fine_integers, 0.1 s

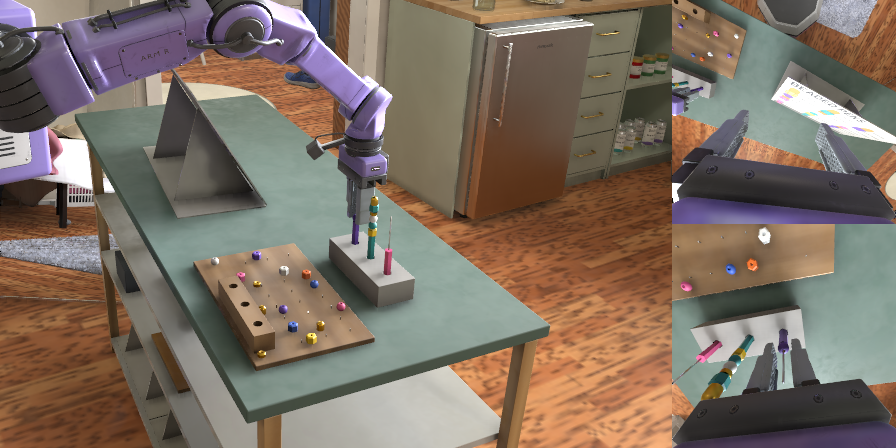R 650 -299 103, 0 0 -100, 23 97 0, 20. L 562 43 402, 0 0 -100, 0 100 0, 94. Base. Camera -214 -1242 721, 58 68 -45, 77 -64 4
65039,-29865,10287,3561,31197,33,2047,56222,4301,40221,72,31383,61,9400,0,0,0

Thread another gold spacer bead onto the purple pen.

65081,-29919,10640,3581,31188,9,2847,56194,4301,40196,73,31396,74,9400,7,23,1
